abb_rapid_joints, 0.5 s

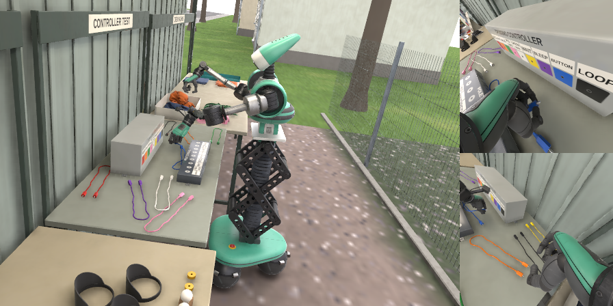R joints 36 57 -2 82 87 -91 -21, 489 -408 1070, -15 26 -96, 87 49 0, 14, tips 18 26 107, 17 67 107, 6 43 74, -10 40 66, -22 40 59. L joints 72 16 -96 85 38 -95 145, 517 36 863, 21 -16 -96, -43 -90 5, 0, tips 17 -37 104, 18 -60 110, 6 -45 63, -10 -44 55, -22 -42 51. Torso joints 317. Base. Camera 243 2081 1646, -3 -93 -36, -99 -2 13
T_ROB_R: MoveAbsJ [35.9,57.4,-2.2,82.2,87.4,-91.5,-21.4], vmax, fine, tool0;
T_ROB_R: g_MoveTo 14.2;
T_ROB_R: Set_thumb [17.6,26.2,106.7];
T_ROB_R: Set_index [17.5,67.5,107.5];
T_ROB_R: Set_middle [6.3,43.4,74.5];
T_ROB_R: Set_ring [-10.0,40.0,66.2];
T_ROB_R: Set_little [-21.6,39.6,59.4];
T_ROB_L: MoveAbsJ [72.3,15.9,-95.5,85.1,38.1,-95.2,144.6], vmax, fine, tool0;
T_ROB_L: g_MoveTo 0.2;
T_ROB_L: Set_thumb [17.2,-37.1,103.6];
T_ROB_L: Set_index [18.4,-60.0,109.7];
T_ROB_L: Set_middle [6.2,-44.7,62.6];
T_ROB_L: Set_ring [-10.4,-43.7,55.4];
T_ROB_L: Set_little [-22.4,-41.5,50.8];
Set_torso [316.9];
Set_base [0.0,0.0,0.0];

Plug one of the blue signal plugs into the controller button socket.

T_ROB_R: MoveAbsJ [36.0,57.4,-2.3,82.1,87.4,-91.5,-21.5], vmax, fine, tool0;
T_ROB_R: g_MoveTo 14.4;
T_ROB_R: Set_thumb [17.6,26.1,106.7];
T_ROB_R: Set_index [17.1,66.7,107.8];
T_ROB_R: Set_middle [6.0,43.6,75.0];
T_ROB_R: Set_ring [-10.0,40.1,66.5];
T_ROB_R: Set_little [-21.4,39.6,59.5];
T_ROB_L: MoveAbsJ [72.5,23.5,-102.2,92.2,29.3,-81.0,134.0], vmax, fine, tool0;
T_ROB_L: g_MoveTo 0.0;
T_ROB_L: Set_thumb [18.2,-47.4,98.1];
T_ROB_L: Set_index [19.8,-48.1,102.6];
T_ROB_L: Set_middle [6.2,-44.6,62.7];
T_ROB_L: Set_ring [-10.6,-43.8,55.1];
T_ROB_L: Set_little [-22.0,-41.5,51.1];
Set_base [0.0,-0.1,0.0];
